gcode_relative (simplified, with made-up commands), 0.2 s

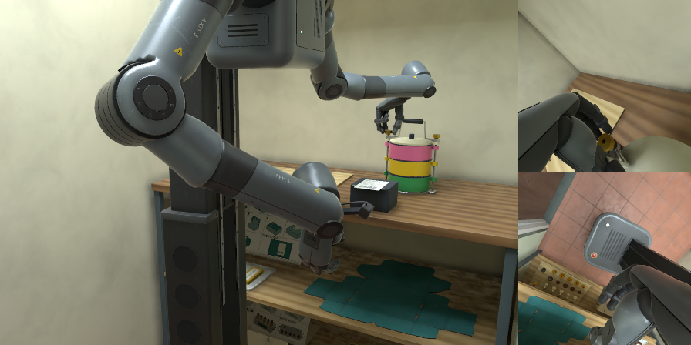R 190 -6 886, 14 92 -36, -29 -31 -91, 35, tips 17 21 124, 26 72 125, 6 73 124, -15 73 121. L 224 768 1050, 0 -1 -100, 83 -56 0, 25, tips 17 -26 123, 25 -68 125, 6 -68 124, -13 -40 65. Base. Camera 356 -883 1244, -35 91 -21, 93 36 -1

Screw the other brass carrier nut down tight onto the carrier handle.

T1 G91 G1 X0.0 Y0.0 Z0.0 A0.0 B0.0 C0.0 S34.6
T2 G91 G1 X0.3 Y-0.5 Z-1.0 A0.0 B-0.1 C-0.4 S17.7
T2 M100 (index) -0.1 1.7 0.0
T2 M100 (middle) 0.0 0.0 1.0
